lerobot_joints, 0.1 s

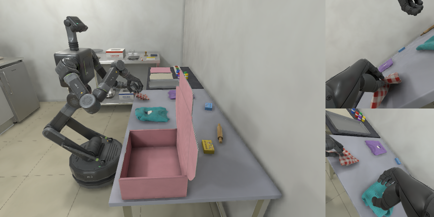R joints 50 42 -33 123 54 -93 28, 451 -171 173, 0 1 -100, 91 42 0, 46, tips 15 16 124, 21 77 125, 4 77 125, -12 78 121, -28 79 109. L joints 21 25 -62 124 -44 -76 68, 443 60 67, 66 1 -75, -75 0 -66, 0, tips 14 -40 125, 21 -53 126, 3 -51 126, -13 -47 122, -27 -49 109. Torso joints 277. Base. Camera 606 -1361 635, 4 89 -46, 100 -4 0
{"right_j1.pos": 50.0, "right_j2.pos": 42.1, "right_j3.pos": -32.9, "right_j4.pos": 122.8, "right_j5.pos": 53.8, "right_j6.pos": -93.4, "right_j7.pos": 28.0, "right_grip.pos": 48, "right_thumb_x.pos": 15.4, "right_thumb_y.pos": 16.2, "right_thumb_z.pos": 123.9, "right_index_x.pos": 20.6, "right_index_y.pos": 76.9, "right_index_z.pos": 125.3, "right_middle_x.pos": 4.1, "right_middle_y.pos": 77.0, "right_middle_z.pos": 125.1, "right_ring_x.pos": -12.4, "right_ring_y.pos": 77.7, "right_ring_z.pos": 121.4, "right_little_x.pos": -27.5, "right_little_y.pos": 79.3, "right_little_z.pos": 109.3, "left_j1.pos": 21.0, "left_j2.pos": 25.5, "left_j3.pos": -61.6, "left_j4.pos": 123.7, "left_j5.pos": -43.7, "left_j6.pos": -75.6, "left_j7.pos": 68.1, "left_grip.pos": 0, "left_thumb_x.pos": 14.3, "left_thumb_y.pos": -39.6, "left_thumb_z.pos": 125.0, "left_index_x.pos": 21.0, "left_index_y.pos": -52.7, "left_index_z.pos": 126.2, "left_middle_x.pos": 2.6, "left_middle_y.pos": -51.3, "left_middle_z.pos": 125.5, "left_ring_x.pos": -12.7, "left_ring_y.pos": -47.2, "left_ring_z.pos": 121.9, "left_little_x.pos": -27.5, "left_little_y.pos": -49.2, "left_little_z.pos": 109.2, "t1.pos": 277.0, "forward.pos": 0.0, "left.pos": 0.0, "turn_left.pos": 0.0}

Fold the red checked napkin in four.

{"right_j1.pos": 50.1, "right_j2.pos": 42.1, "right_j3.pos": -32.9, "right_j4.pos": 122.9, "right_j5.pos": 53.9, "right_j6.pos": -93.5, "right_j7.pos": 28.1, "right_grip.pos": 48, "right_thumb_x.pos": 15.3, "right_thumb_y.pos": 16.3, "right_thumb_z.pos": 123.9, "right_index_x.pos": 20.6, "right_index_y.pos": 76.8, "right_index_z.pos": 125.3, "right_middle_x.pos": 4.0, "right_middle_y.pos": 77.7, "right_middle_z.pos": 124.5, "right_ring_x.pos": -12.0, "right_ring_y.pos": 78.1, "right_ring_z.pos": 121.3, "right_little_x.pos": -27.3, "right_little_y.pos": 79.1, "right_little_z.pos": 109.7, "left_j1.pos": 16.3, "left_j2.pos": 26.8, "left_j3.pos": -64.6, "left_j4.pos": 123.4, "left_j5.pos": -52.8, "left_j6.pos": -74.3, "left_j7.pos": 73.4, "left_grip.pos": 0, "left_thumb_x.pos": 21.0, "left_thumb_y.pos": -82.5, "left_thumb_z.pos": 100.2, "left_index_x.pos": 18.9, "left_index_y.pos": -27.7, "left_index_z.pos": 113.8, "left_middle_x.pos": 5.0, "left_middle_y.pos": -39.1, "left_middle_z.pos": 119.0, "left_ring_x.pos": -12.6, "left_ring_y.pos": -47.9, "left_ring_z.pos": 121.8, "left_little_x.pos": -27.7, "left_little_y.pos": -49.4, "left_little_z.pos": 109.1, "t1.pos": 276.5, "forward.pos": 0.0, "left.pos": 0.0, "turn_left.pos": 0.0}
